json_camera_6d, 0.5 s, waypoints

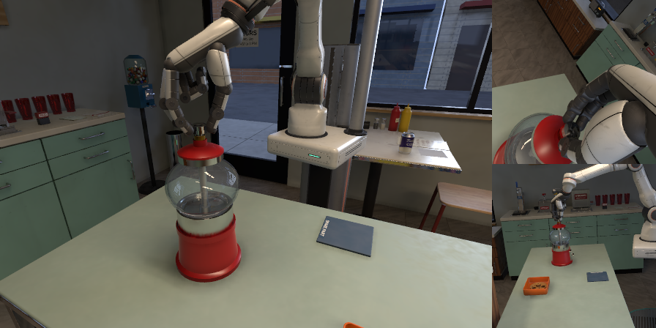R -90 -78 522, 1 93 36, -99 6 -13, 21, tips 22 46 175, 34 89 177, 8 89 176, -15 61 80, -31 59 72. Base. Camera 450, -1 -93 -38
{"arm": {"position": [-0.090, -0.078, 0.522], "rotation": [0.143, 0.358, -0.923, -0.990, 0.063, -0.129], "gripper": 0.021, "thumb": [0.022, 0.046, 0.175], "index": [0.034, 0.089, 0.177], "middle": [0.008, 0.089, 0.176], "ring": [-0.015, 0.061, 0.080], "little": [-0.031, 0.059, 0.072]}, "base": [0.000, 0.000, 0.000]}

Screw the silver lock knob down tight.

{"arm": {"position": [-0.092, -0.078, 0.521], "rotation": [-0.625, 0.300, -0.720, -0.780, -0.230, 0.582], "gripper": 0.006, "thumb": [0.024, 0.083, 0.159], "index": [0.031, 0.071, 0.171], "middle": [0.008, 0.072, 0.169], "ring": [-0.015, 0.061, 0.080], "little": [-0.031, 0.059, 0.072]}, "base": [0.000, 0.000, 0.000]}
